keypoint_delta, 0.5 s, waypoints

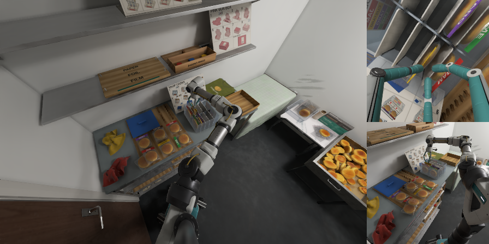R 95 891 769, -3 100 8, -85 1 -52, 20, tips 0 -16 200, 14 8 199, -14 9 199. Base. Head -68 56. Camera 1053, 0 84 55, 100 0 0

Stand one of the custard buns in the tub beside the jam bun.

R507511511505501499493500502t500500500i500500500m500500500 B500500500 E501500
